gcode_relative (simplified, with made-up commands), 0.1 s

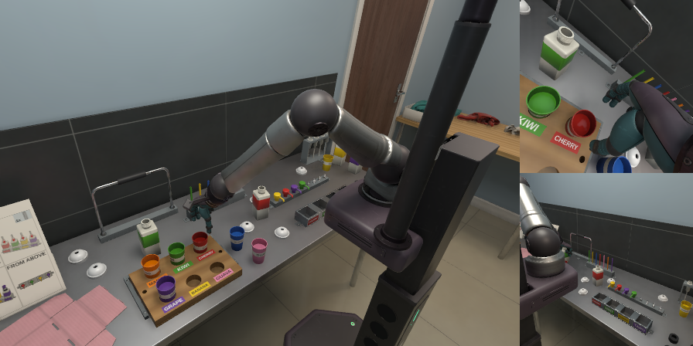R 453 401 141, -1 0 -100, 100 0 -1, 69, tips 15 5 125, 24 89 125, 6 88 125, -10 39 64, -21 39 58. Base. Camera -256 782 828, 64 -57 -52, -64 -77 5

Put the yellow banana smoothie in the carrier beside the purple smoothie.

G91 G1 X1.9 Y-12.1 Z7.6 A0.0 B0.0 C-0.2 S68.7
M100 (ring) 0.0 0.0 1.2
